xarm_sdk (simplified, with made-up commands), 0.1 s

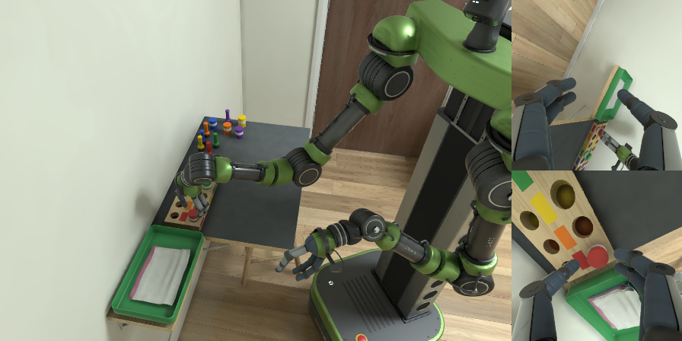R 694 -262 78, 0 0 -100, -59 81 -1, 49, tips 0 -34 145, 12 32 146, -12 33 147. L 499 110 162, 71 0 -71, 71 0 71, 60, tips 0 39 145, 12 -38 146, -12 -38 147. Base. Camera 764 595 1045, -24 -68 -69, -95 33 0
right.set_servo_cartesian([693.6, -261.7, 78.1, -179.7, 0.1, -144.2])
right.set_gripper_position(333)
right.move_thumb(0.0, -33.7, 145.0)
right.move_index(11.5, 32.5, 146.3)
right.move_middle(-11.5, 33.3, 146.7)
left.set_servo_cartesian([499.4, 110.1, 161.9, 134.9, -0.1, 90.2])
left.set_gripper_position(403)
left.move_thumb(0.0, 39.2, 145.4)
left.move_index(11.5, -37.6, 146.4)
left.move_middle(-11.5, -37.9, 146.7)
base.move(0.0, 0.0, 0.0)

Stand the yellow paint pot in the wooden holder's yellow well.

right.set_servo_cartesian([692.9, -263.6, 79.1, -179.7, 0.0, -144.1])
right.set_gripper_position(335)
right.move_thumb(0.0, -33.9, 145.0)
right.move_index(11.5, 33.0, 146.2)
right.move_middle(-11.5, 33.9, 146.7)
left.set_servo_cartesian([499.4, 109.9, 161.9, 134.9, -0.1, 90.2])
left.set_gripper_position(404)
left.move_thumb(0.0, 39.4, 145.4)
left.move_index(11.5, -38.0, 146.4)
left.move_middle(-11.5, -38.2, 146.7)
